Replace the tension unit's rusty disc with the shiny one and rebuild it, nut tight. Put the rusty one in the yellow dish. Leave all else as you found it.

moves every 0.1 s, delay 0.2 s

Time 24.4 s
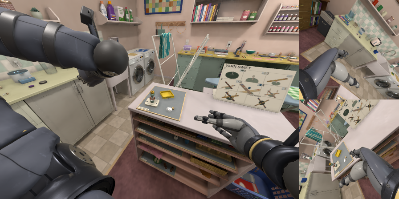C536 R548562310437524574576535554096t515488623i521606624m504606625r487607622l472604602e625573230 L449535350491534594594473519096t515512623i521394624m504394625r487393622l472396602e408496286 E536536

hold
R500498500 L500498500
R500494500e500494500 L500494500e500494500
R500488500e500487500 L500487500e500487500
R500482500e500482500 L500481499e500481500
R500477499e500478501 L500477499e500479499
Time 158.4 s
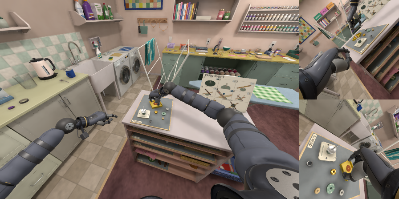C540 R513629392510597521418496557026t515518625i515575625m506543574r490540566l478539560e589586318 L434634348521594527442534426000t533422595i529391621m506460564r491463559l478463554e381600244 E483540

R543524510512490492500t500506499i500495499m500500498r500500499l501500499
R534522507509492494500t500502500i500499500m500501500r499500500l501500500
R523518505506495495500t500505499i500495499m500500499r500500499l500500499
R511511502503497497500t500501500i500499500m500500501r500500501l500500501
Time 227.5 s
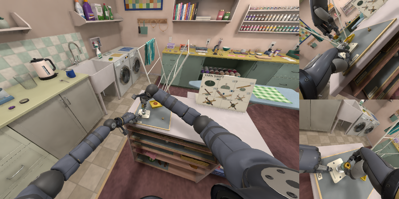C540 R489630387499600499466500594010t515530624i517565625m506545562r490542556l478542551e564599321 L472658370524592531444539427000t533422595i529390621m506460564r491463559l478463554e412613268 E483540

hold
Li497522505
R500501503500502500500
R500502503500520500500t504517495
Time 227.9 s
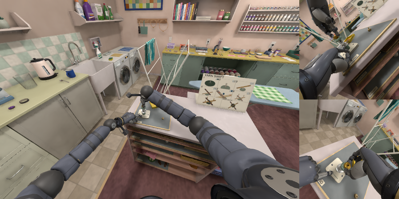C540 R489630387500600500485500599010t514530624i516565625m506545562r490543555l478542551e559601320 L472658369524592531444539427000t533422595i529390622m506460564r491463559l478463554e412613268 E483540

R500502502499540500500
R499501502499550499500
R499501503500550499500
R499502502500534499500 Li499521504
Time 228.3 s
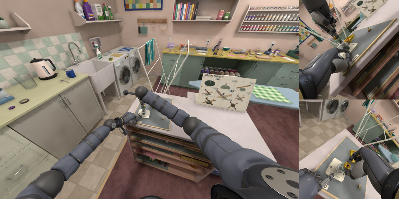C540 R489630387499600500524501597010t516529624i517564625m506545562r490543555l478542551e552601320 L472658370524592531444539427000t533422595i528390622m506460564r491463559l478463554e412613268 E483540

hold
hold
hold
R500501502500491500500t504515496i501489497
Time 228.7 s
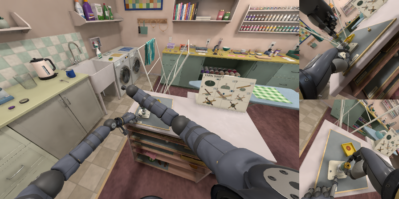C540 R489630387500600500559500580010t515529624i516564625m506545562r490543555l478542551e538599320 L472658369524592531444539427000t533422595i529390621m506460564r491463559l478463554e412613268 E483540

R500501503500479500500t501506499i500496499 Li498522505
R500502503500466500500t499499500i500501500e535505501 Li498522505
R500502502500455500500t499498500i501502500
R500502502500450500500t499497500i501503500
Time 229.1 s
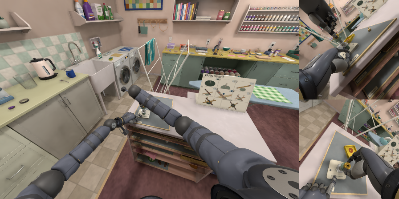C540 R489630387500600500541500591012t516528625i516565625m506545562r490543555l478542551e542600320 L472658370524592531444539427000t533422595i529390621m506460564r491463559l478463554e412613268 E483540

R500502502499450500500i500503500
R500501502499449501500i500501500
R500501501500449501500t500498500i499501500m500499503r500498502l500499502
R500501501500450501500i499501500m500498507r500499504l500499503 Li498522506
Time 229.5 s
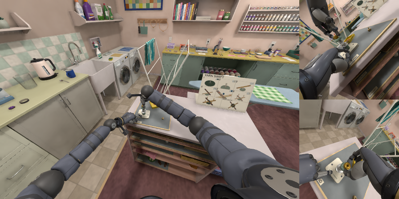C540 R489630387501600499471501596016t515525625i517568625m506545562r490543555l478542551e559601320 L472658369524592531444539427000t533422595i529390621m506460564r491463559l478463554e412613268 E483540

R500501502500451501500t500498500m500499508r500498507l501498506
R500501503500452501500i499502501m500499507l500499504
R499501502499453501500m500500505r500499503
R499500502499462502500m500500502r500500502l500500502
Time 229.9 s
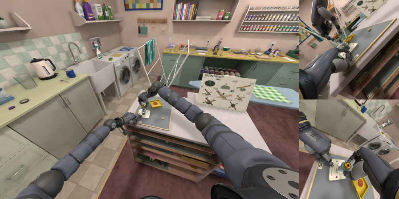C540 R489630387501600500414501552018t515524625i516569625m506543569r490541561l478540555e566597322 L472658369524592531444539427000t533422595i529390622m506460564r491463559l478463554e412613268 E483540

R499500501500474502500m500500502r500500502
R500502501500486500500m500501502
R500501502500495500500r500500502l500500502
R500502502500499500500
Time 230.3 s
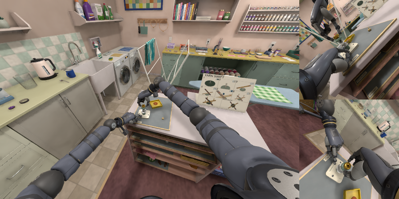C540 R489630387499600500400499505019t515523625i515571626m506543573r490541564l478540558e559591326 L472658369524592531444539427000t533422595i529390622m506460564r491463559l478463554e412613268 E483540

Rt500503500i500495500r500499502l501499502 Li498521505
Rt500512500i500488500
Rt500505499i500494499l501500500
Rt501511497i501489496m500500498r500500498l500500498
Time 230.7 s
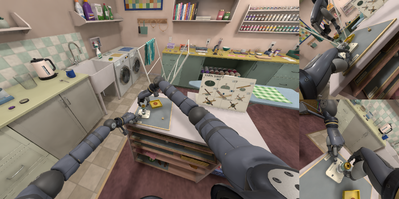C540 R489630387499600500400499503017t515524625i515569626m506544574r490540566l479539560e558590326 L472658369524592531444539427000t533422595i529390622m506460564r491463559l478463554e412613268 E483540

Rt502515495i503484494m500500497r500500497 Li497521504
R500501502t502517495i503482494l501500497
R500500502500501500500m500500497r500500497 Li497522504
R500501502500516499500m500500497r500500497l501501497
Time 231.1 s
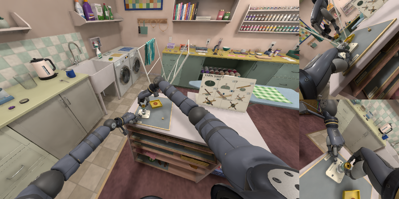C540 R489630387499600500400499503010t515530624i515565625m506544572r490540564l479539558e558590326 L472658369524592531444539427000t533422595i529390621m506460564r491463559l478463554e412613268 E483540

R500501502500536499500m500500497 Li498522505
R501501502500546500500t502517495m500500497r500500497l500500498
R501501502500547501500m500500497r500500497l500500498
R500501502500534501500
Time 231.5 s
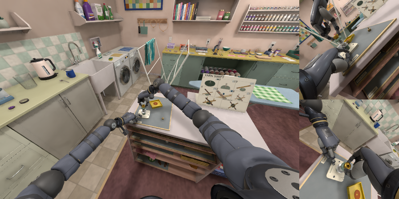C540 R489630387501600500407500536010t515530624i516564625m506544569r491540561l479540555e563593324 L472658369524592531444539427000t533422595i528390621m506460564r491463559l478463554e412613268 E483540

Rm500500497r499501497l500501498
R500501502499503500500 Li498523505
hold
R500501502500501500500m500501498r500501499l500501499
